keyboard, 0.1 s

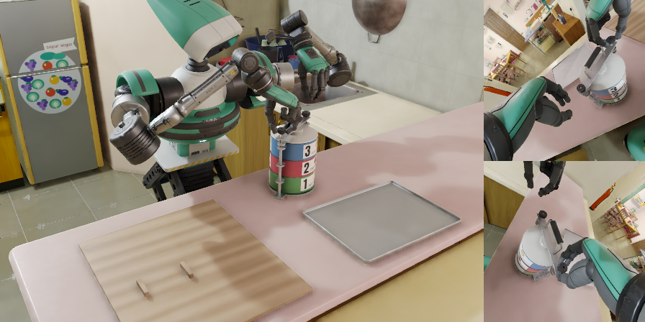R 101 488 1157, -1 100 1, 97 1 25, 17, tips 15 31 124, 24 62 125, 6 64 125, -10 43 56, -22 42 51. L 201 461 1352, 1 100 0, -53 0 85, 14, tips 15 -32 125, 23 -61 126, 6 -61 125, -10 -40 66, -21 -39 60. Base. Camera 701, 0 45 89, 100 1 0

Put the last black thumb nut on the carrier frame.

R> f2 x15 L> x1
